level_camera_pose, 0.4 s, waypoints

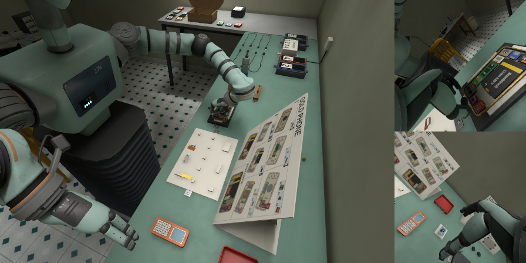R -164 361 100, 0 100 0, 93 0 -38, 81, tips 13 -10 103, 18 89 104, 3 90 105. L 82 589 638, 1 100 0, 92 0 -39, 13, tips 15 -22 90, 14 -57 92, 5 -36 63. Base. Camera 629, -2 74 68, 100 2 0
R459590275500600500593500462081t500500500i500500500m500500500 L521647410501600500592500461013t500500500i500500500m500500500 B500500500

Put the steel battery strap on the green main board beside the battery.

L500647379500600500592500462013t500501501m499500500
